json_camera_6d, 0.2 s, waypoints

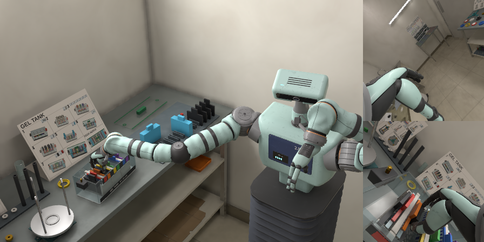R -372 215 1993, -2 82 57, -87 -29 39, 27, tips 12 12 105, 12 66 105, 5 37 53. L 338 169 1291, 4 84 54, 62 -44 64, 81, tips 13 10 103, 18 -89 104, 3 -90 105. Base. Camera 2203, -4 -84 -54
{"right": {"position": [-0.372, 0.215, 1.993], "rotation": [-0.489, 0.488, -0.723, -0.872, -0.290, 0.394], "gripper": 0.027, "thumb": [0.012, 0.012, 0.105], "index": [0.012, 0.066, 0.105], "middle": [0.005, 0.037, 0.053]}, "left": {"position": [0.338, 0.169, 1.291], "rotation": [-0.781, -0.305, 0.545, 0.623, -0.443, 0.645], "gripper": 0.081, "thumb": [0.013, 0.010, 0.103], "index": [0.018, -0.089, 0.104], "middle": [0.003, -0.090, 0.105]}, "base": [0.000, 0.000, 0.000]}

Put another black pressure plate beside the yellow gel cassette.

{"right": {"position": [-0.372, 0.215, 1.993], "rotation": [-0.489, 0.488, -0.723, -0.872, -0.290, 0.394], "gripper": 0.029, "thumb": [0.012, 0.011, 0.105], "index": [0.012, 0.066, 0.105], "middle": [0.005, 0.037, 0.058]}, "left": {"position": [0.338, 0.169, 1.291], "rotation": [-0.781, -0.306, 0.545, 0.623, -0.443, 0.644], "gripper": 0.081, "thumb": [0.013, 0.010, 0.103], "index": [0.018, -0.089, 0.104], "middle": [0.003, -0.090, 0.105]}, "base": [0.000, 0.000, 0.000]}
